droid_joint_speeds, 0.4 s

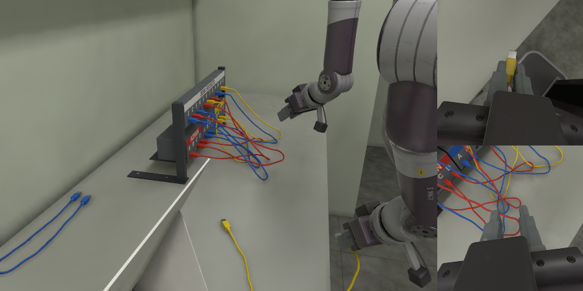R joints -26 19 34 127 73 -51 0, 386 -213 213, 53 -57 -63, -72 -69 2, 28. L joints 55 40 43 129 -71 -39 -53, 221 187 97, 35 -55 -76, -85 -53 0, 14. Torso joints 785. Base. Camera 323 793 563, 24 -88 -41, -97 -26 -1

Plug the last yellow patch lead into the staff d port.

[-0.52, 0.55, -0.23, -0.53, 0.68, 0.12, -0.29, 0.71, 0.00, 0.00, 0.00, 0.00, 0.00, 0.00, 0.00, 1.00, 0.000, 0.000, 0.000, 0.000]
